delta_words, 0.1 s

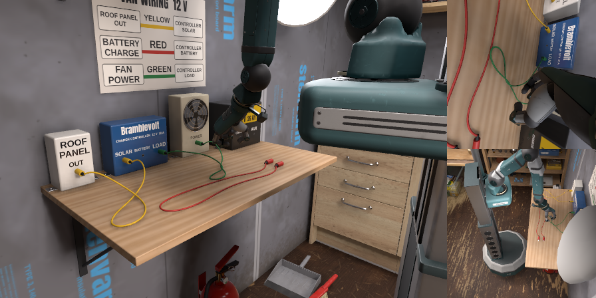R 35 242 915, 29 80 52, -95 28 10, 14, tips 18 27 106, 17 67 107, 6 44 74. Base. Camera 322, 0 27 96, 100 -1 0

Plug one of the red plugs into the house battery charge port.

R right 50 down 7 away 5 tipaway 1 cw 13 tipleft 7 open 1t500499500i500500500m500500500 B500500500
